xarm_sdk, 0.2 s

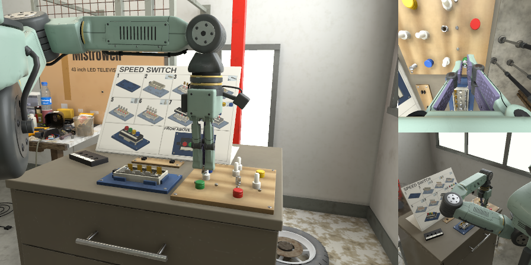R 592 -106 62, 1 0 -100, -98 -17 0, 9. Base. Camera 81 -338 246, 88 42 -22, 44 -90 1
arm.set_servo_cartesian([592.4, -105.7, 62.4, -179.7, -0.1, -80.0])
arm.set_gripper_position(63)
base.move(0.0, 0.0, 0.0)

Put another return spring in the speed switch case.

arm.set_servo_cartesian([587.3, -53.4, 69.5, -179.9, 0.0, -79.9])
arm.set_gripper_position(46)
base.move(-0.1, 0.0, 0.0)
